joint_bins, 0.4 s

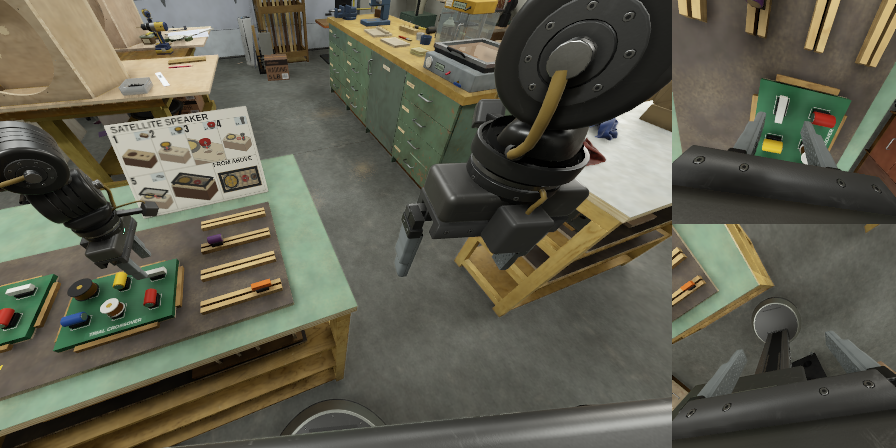R joints 139 29 -82 143 -66 49 -141, 277 -154 343, 0 0 -100, 0 -100 0, 110. L joints 112 55 -122 109 -72 7 -114, 474 414 99, 0 0 -100, -97 -26 0, 50. Torso joints 812. Base. Camera 129 -6 585, 66 -5 -75, -8 -100 0

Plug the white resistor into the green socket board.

128 128 128 128 128 127 128 255 164 134 118 151 117 145 140 117 128 128 128 128
